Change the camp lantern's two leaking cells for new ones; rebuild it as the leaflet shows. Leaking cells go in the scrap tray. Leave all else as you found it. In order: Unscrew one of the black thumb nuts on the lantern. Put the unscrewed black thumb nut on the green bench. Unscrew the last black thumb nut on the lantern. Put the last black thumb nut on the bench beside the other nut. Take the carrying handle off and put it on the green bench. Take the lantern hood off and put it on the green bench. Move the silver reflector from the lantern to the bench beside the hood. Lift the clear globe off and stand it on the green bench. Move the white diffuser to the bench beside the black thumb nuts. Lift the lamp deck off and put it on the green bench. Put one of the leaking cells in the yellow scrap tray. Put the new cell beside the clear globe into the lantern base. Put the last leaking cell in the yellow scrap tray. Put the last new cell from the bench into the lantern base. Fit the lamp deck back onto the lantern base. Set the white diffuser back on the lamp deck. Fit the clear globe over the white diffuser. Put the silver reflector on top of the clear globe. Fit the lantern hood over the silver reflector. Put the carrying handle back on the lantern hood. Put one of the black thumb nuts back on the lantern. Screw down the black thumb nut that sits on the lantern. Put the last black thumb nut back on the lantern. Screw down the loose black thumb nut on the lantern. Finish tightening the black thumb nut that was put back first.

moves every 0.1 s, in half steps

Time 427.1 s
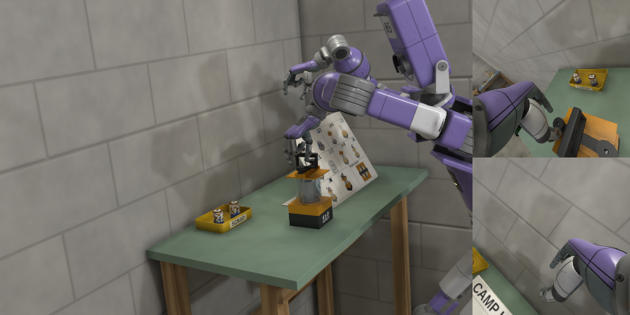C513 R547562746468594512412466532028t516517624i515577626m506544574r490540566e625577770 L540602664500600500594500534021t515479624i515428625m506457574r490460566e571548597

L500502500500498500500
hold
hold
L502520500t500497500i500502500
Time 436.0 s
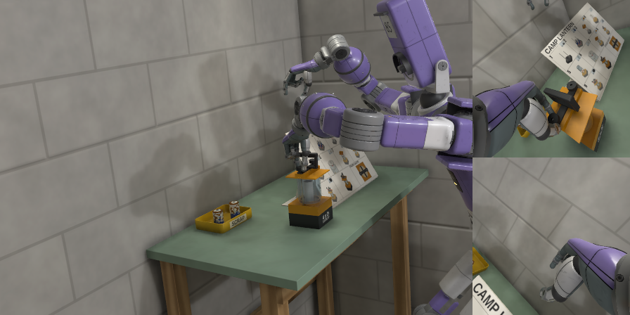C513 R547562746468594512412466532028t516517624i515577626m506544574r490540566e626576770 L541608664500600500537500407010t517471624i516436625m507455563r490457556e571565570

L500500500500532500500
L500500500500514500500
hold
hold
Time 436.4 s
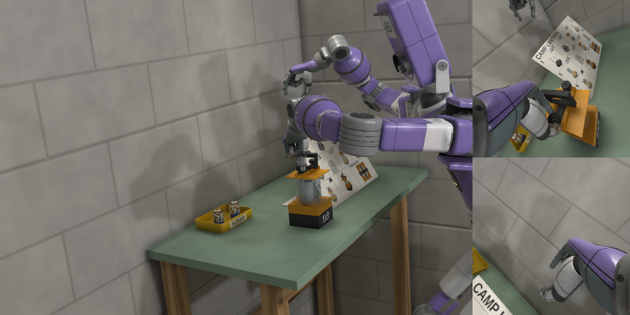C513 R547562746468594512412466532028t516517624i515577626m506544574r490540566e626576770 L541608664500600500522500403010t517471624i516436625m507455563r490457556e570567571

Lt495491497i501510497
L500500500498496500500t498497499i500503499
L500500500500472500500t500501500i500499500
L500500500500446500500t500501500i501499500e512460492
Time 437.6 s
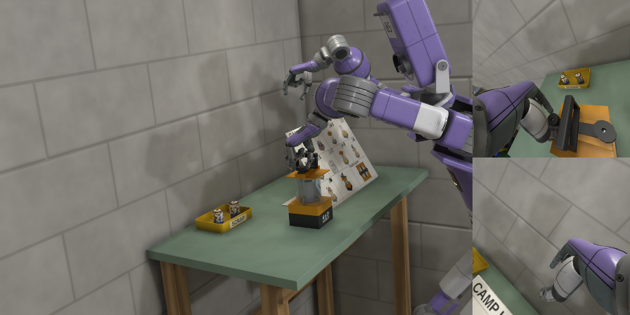C513 R547563746468594512411466532028t516517624i515577626m506544574r490540566e626576770 L540608664499600500598501518018t516477624i515430625m507457568r490459562e571548592

L502500498498454500500t499493500i500507500
L500500498498482500500t500489500i501512500r500500503
L500500500500514500500t500492500i501509500
L500500500500540500500t500497499i500502499m500499500
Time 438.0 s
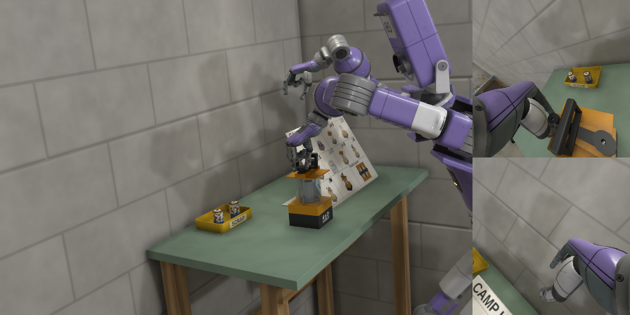C513 R547562746468594512412466532028t516517624i515577626m506544574r490540566e626576770 L541608664499600500597501523011t516472625i515436626m506457574r490460566e571547596

L500502500500552500500t500492497i501508496m500500497r500500497
L500502502500552500500t500487496i502512495e502506453
L500500500500536500500t498488496m500500497r500500497
L500498500500516500500t496486496i502514496m500500497r500500497
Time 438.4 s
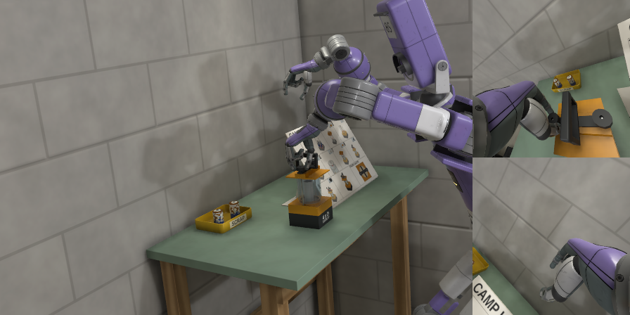C513 R547562746468594512412466532028t516517624i515577626m506544574r490540566e626576770 L541608664499600500600501492010t519471624i515435625m506457571r490460562e572549587

Lm500500497r500500497
Lm500500497r500500497
L498500498
Lm500500497r500499497
L498500498500502500500
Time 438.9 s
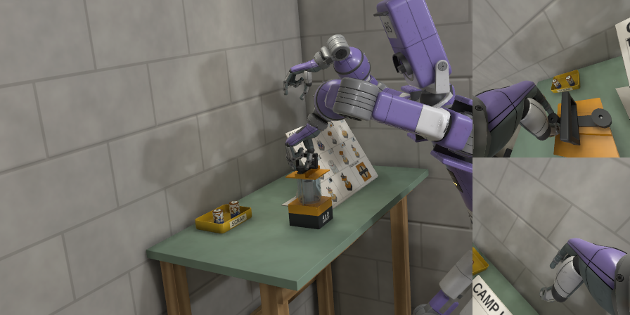C513 R547562746468594512412466532028t516517624i515577626m506544574r490540566e626576770 L541608664499600500600501491010t518471624i515436625m506456567r490459558e572549587

L500500498500520500500t495486496m500500497
L500500498500542500500m500499498r500499499
L498500498500552500500
L498500498500552500500
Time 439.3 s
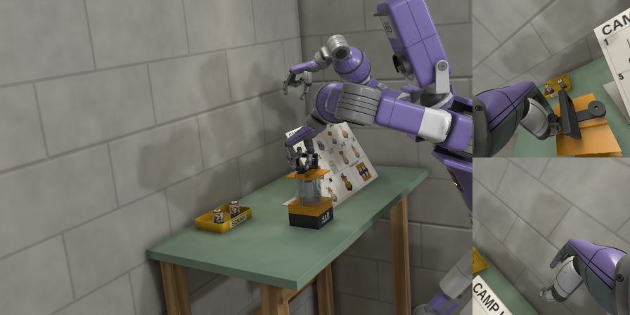C513 R547562746468594512412466532028t516517624i515577626m506544574r490540566e626576770 L541608664499600500594501467010t518471624i515436625m506456564r490458556e572552580

L500500500500536498500t495487496i503514496m500499499r499499499
L500500500500516498500
hold
L500500500500502500500
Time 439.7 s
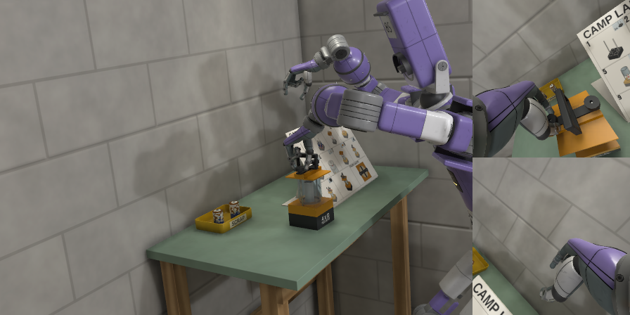C513 R547562746468594512412466532028t516517624i515577626m506544574r490540566e626576770 L541608664500600500587500451010t517470624i516436625m506455563r489457556e572554577

hold
hold
Lt500493499i500504499
Lt503498500i499499501
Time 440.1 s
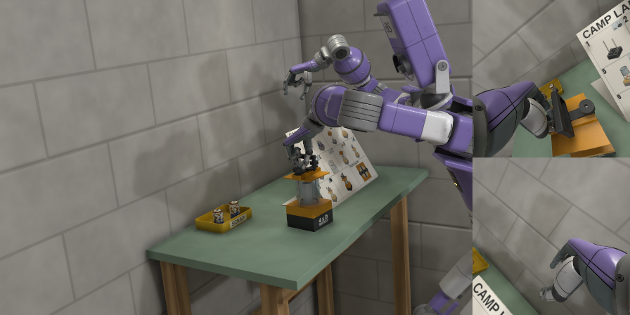C513 R547562746468594512412466532028t516517624i515577626m506544574r490540566e626576770 L541608664500600500587500451000t513462622i518448622m506455563r489457556e572554577

Lt503501501i499496502
Lt502505501i499493502m500500502r501501502
Lt500512502i498486503m500501506r501501505
Lt499516502i498482502m500503508r500502509
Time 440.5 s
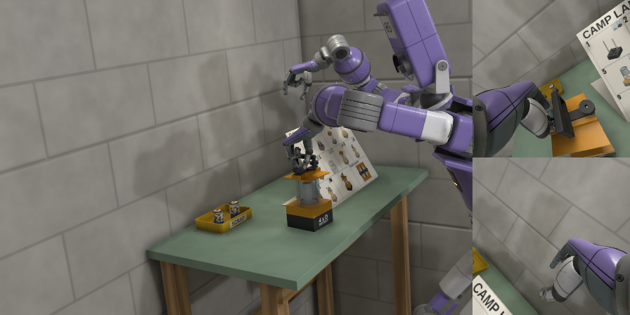C513 R547562746468594512412466532028t516517624i515577626m506544574r490540566e626576770 L541608664500600500587500451004t516467623i517441624m506455565r490458558e572554577

Li498485501m500501508r500502508
Li499493500m500500505r500501505
Lm500500502
Lm500500502
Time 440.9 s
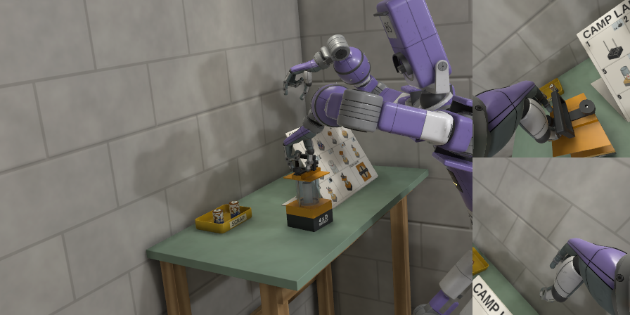C513 R547562746468594512412466532028t516517624i515577626m506544574r490540566e626576770 L540608664500600500587500451022t515479625i515427625m506457573r490460566e572554577

L500496500
L500480500e506484501
L500458500e510474502
L502430500e514466501
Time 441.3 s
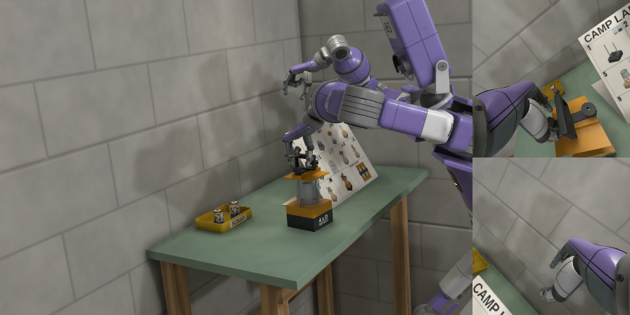C513 R547562746468594512411466532028t516517624i515577626m506544574r490540566e626576770 L540605664500600500587500451022t515479625i515427625m506457574r490460566e573551577

L499406496t500503500i500498500e519460498
L497400477t500508500i500492500e523462487
L495406456t500511500i500490500e527470469
L491424429i500492500e530484447
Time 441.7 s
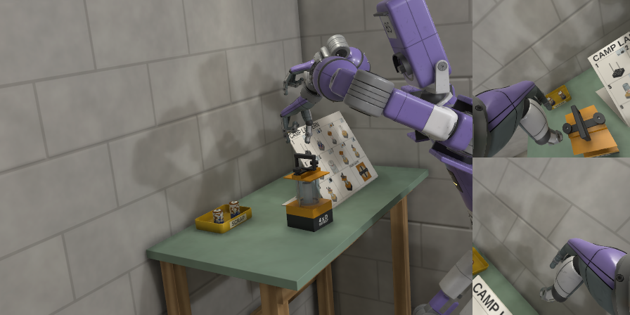C513 R547562746468594512412466532028t516517624i515577626m506544574r490540566e626576770 L540583659499600500587500451033t514486625i515420625m506457575r490460566e578544573

L488452410e531500433
L486480401e530514425
L487498405
L491514435
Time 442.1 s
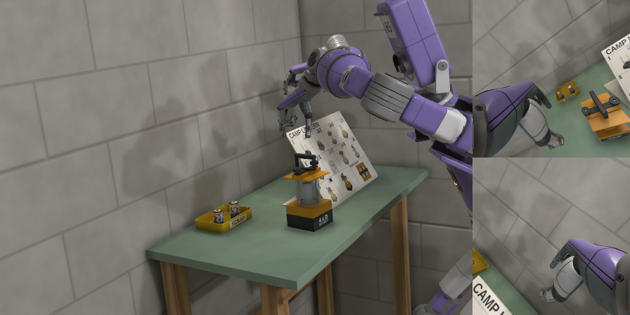C513 R547562746468594512412466532028t516517624i515577626m506544574r490540566e626576770 L537577639499600500587501451039t514490625i515416625m506457575r490460566e584546557

L495524466
L497518487
L499508496
L500504500
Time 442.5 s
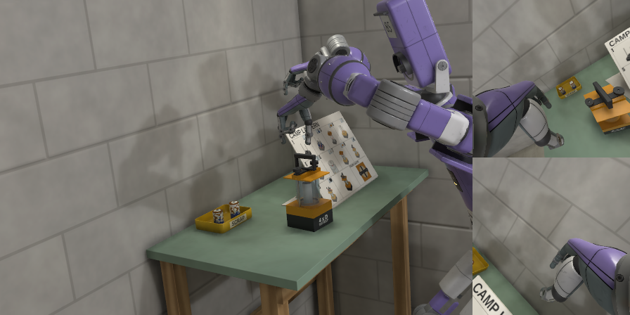C513 R547562746468594512412466532028t516517624i515577626m506544574r490540566e626576770 L537580634500600500587500451039t514490625i515416625m506457575r490460566e586549554

hold
hold
hold
hold
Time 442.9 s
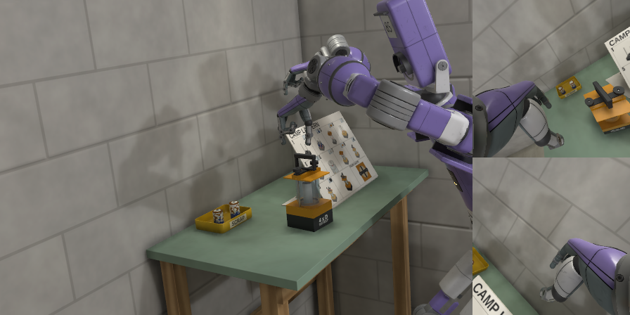C513 R547562746468594512412466532028t516517624i515577626m506544574r490540566e626576770 L537581634500600500587500451039t514490625i515416625m506457575r490460566e586549554

hold
hold
hold
hold
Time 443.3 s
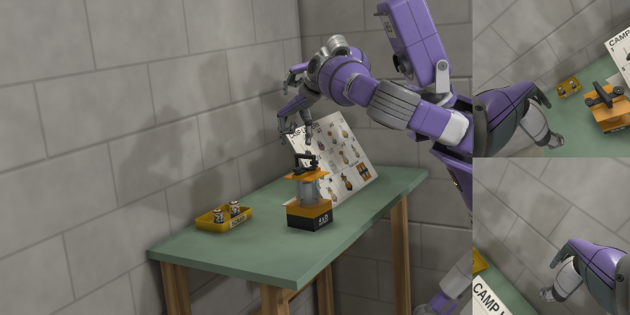C513 R547562746468594512412466532028t516517624i515577626m506544574r490540566e626576770 L537581634500600500587500451039t514490625i515416625m506457575r490460566e586549554

done
